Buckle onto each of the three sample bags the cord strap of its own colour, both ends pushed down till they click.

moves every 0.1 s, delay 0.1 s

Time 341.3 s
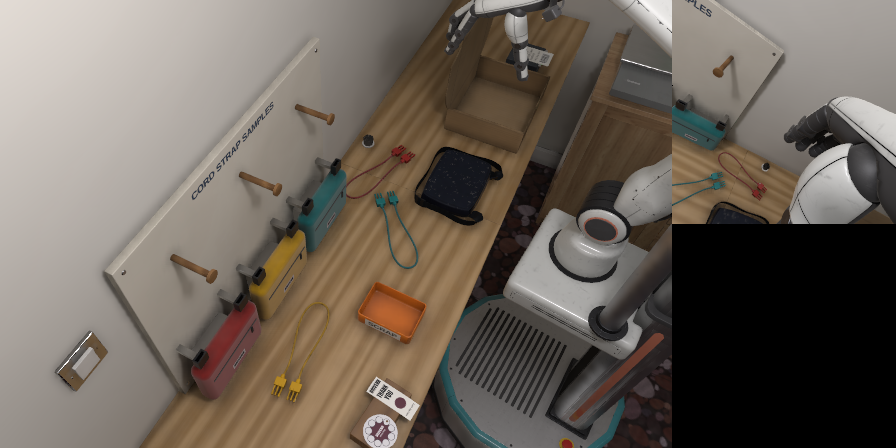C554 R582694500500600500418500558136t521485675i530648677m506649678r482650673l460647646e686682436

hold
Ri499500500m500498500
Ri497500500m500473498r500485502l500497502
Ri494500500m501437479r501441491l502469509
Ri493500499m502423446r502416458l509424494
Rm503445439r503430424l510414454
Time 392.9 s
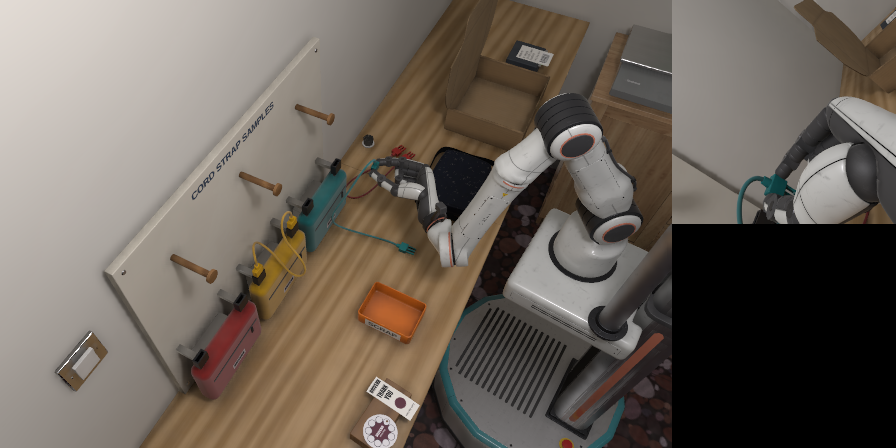C554 R531782502411500546546499589010t522545676i522587679m509564589r486561580l469559572e612692447

R500498501
R492496504
R483492508499501500500
R472489512499501501500
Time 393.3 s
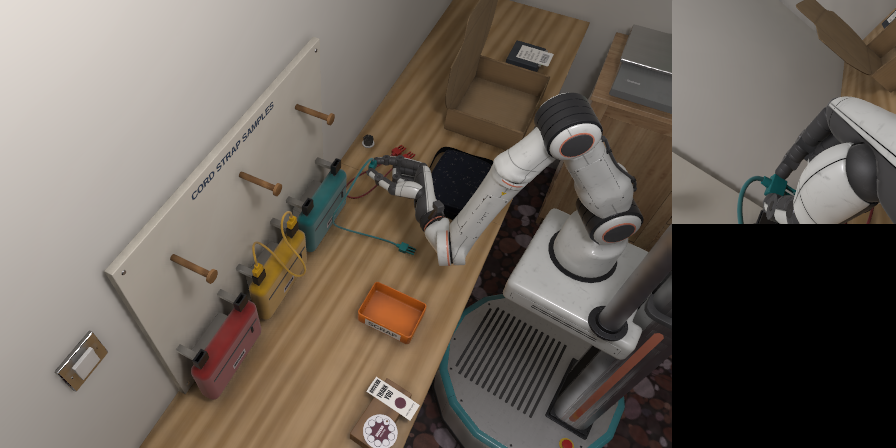C554 R529781503412500547547499588010t522545676i522587679m509564589r486561580l469559572e612692447

R464487514499501501500
R460491517499501500500
R461495518498501500500
R472502515499501500500
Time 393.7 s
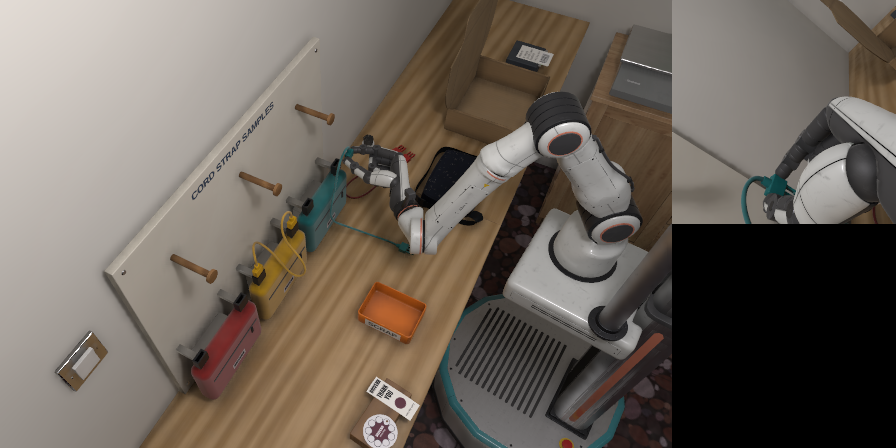C554 R512777509413500549549501587010t522545676i522587679m509564589r486561580l469559572e608694450

R484506510
R494508504499500500500
R500506501
R502505500
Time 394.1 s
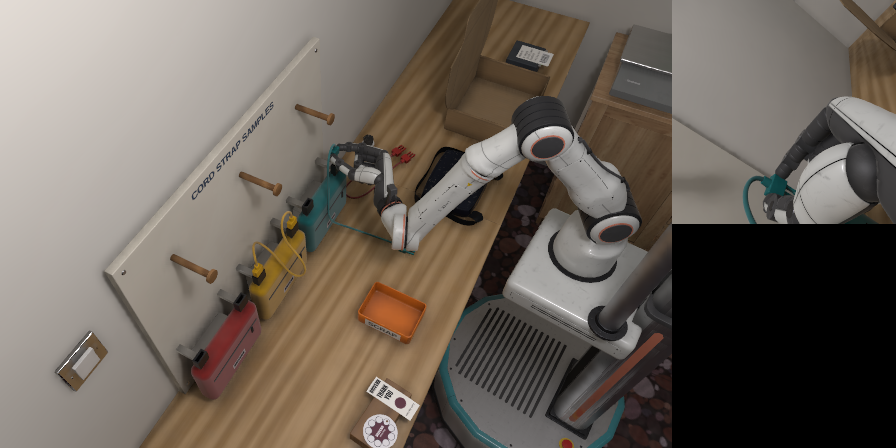C554 R505780513413500549549502587010t522545676i522587679m509564589r486561580l469559572e603698452

R502505500
R501505500
R501504500
hold
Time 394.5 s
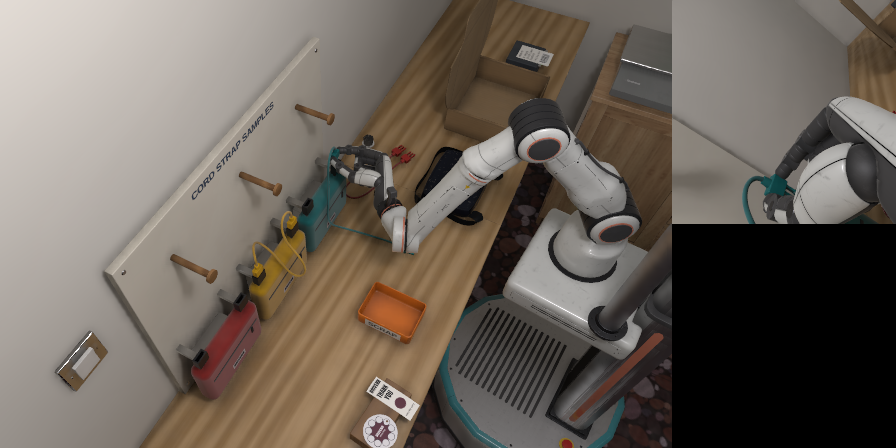C554 R505782513413501549549502587010t522545676i522587679m509564589r486561580l469559572e601699452

R502501500
hold
hold
hold
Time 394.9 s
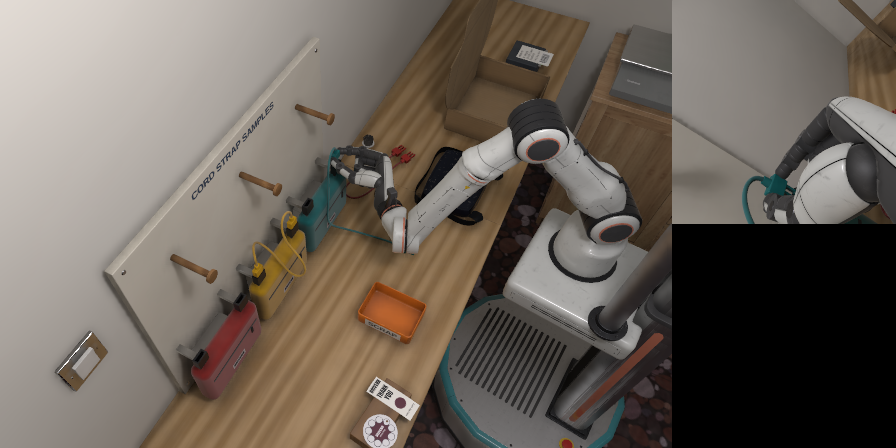C554 R505783513413501549549502587010t522545676i522587679m509564589r486561580l469559572e601700452

hold
hold
R501498499
hold
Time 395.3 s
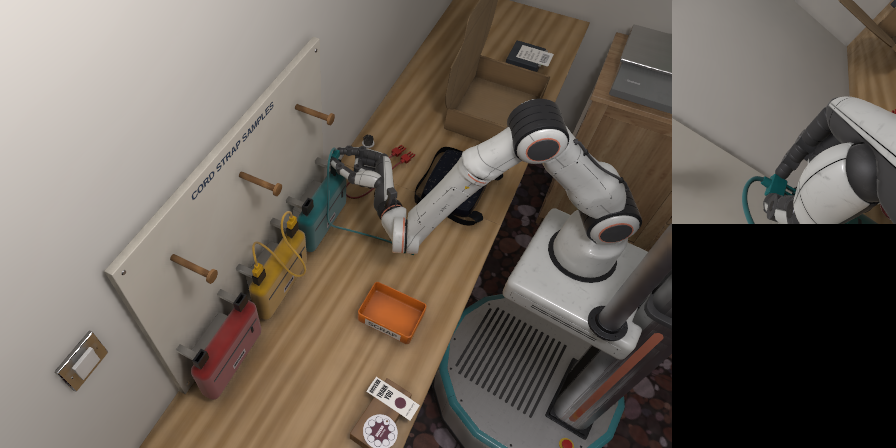C554 R505783513413501549549502587010t521545676i522588679m509564589r486561580l469559572e601700452

hold
hold
R502500500t503520494i504477492m500499502l500500501
R501502500t504529490i506469488
R501506500t504530490i506468488m500500501
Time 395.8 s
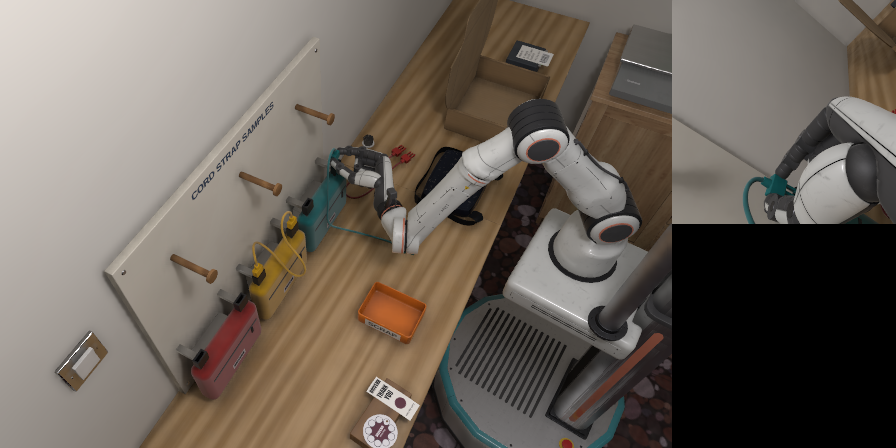C554 R505783512413501549549502587009t521545676i522587679m509564589r486561580l469559572e601700452

R501508500m500501499l501500500
R501510500
R500512501i501469487
R500510501
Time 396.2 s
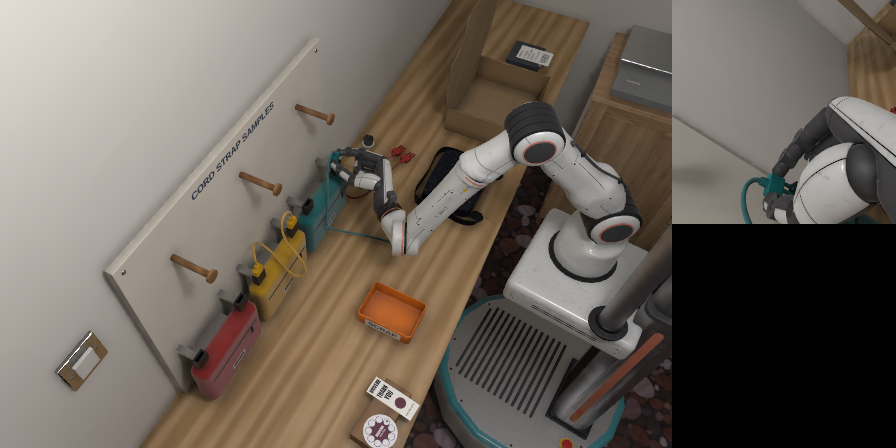C554 R505785512413500549549502587009t522545676i526587679m509564589r486561580l469559573e599701452

hold
hold
hold
hold
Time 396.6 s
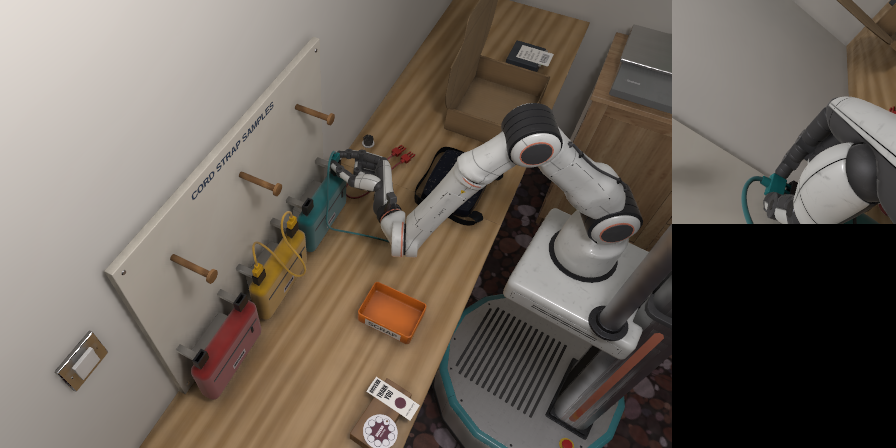C554 R505786512413499549549501587009t522546676i522587679m509564589r486561580l469559573e598702452

hold
R501502500t501515496i503484495
R502497500t500499500i500499500
R501495501i500501500
R500494501500499500500t501499500i500501500
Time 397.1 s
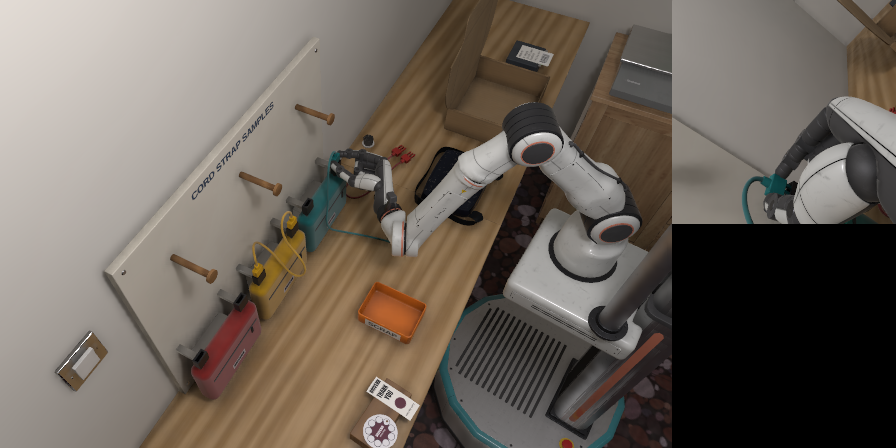C554 R505785512413500549549501587010t521545677i522588679m509564589r486561580l469559573e599701452

R500490501t501499500i500501500
R500488501501499500500t501498500i500502500
R500492501t500495500i499504499m500497504r500499502l501498503
R501497501t500497500m500499505r500497509l501497505
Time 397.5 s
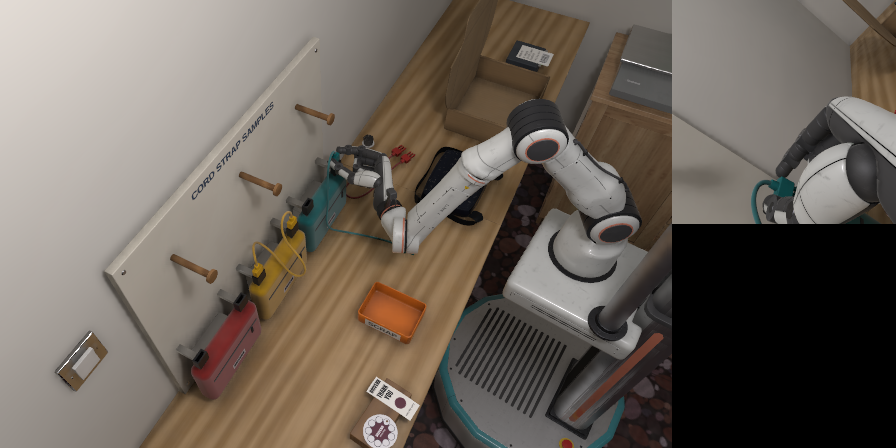C554 R505782512412500548548501588013t522543677i522591679m509564589r486561580l469559573e601700452

Ri500501499m500499511r500499507l501497508
R502499501m500501507r500499504
Rm500500504r500500503l500500504
Rm500500503r500500503l500500503
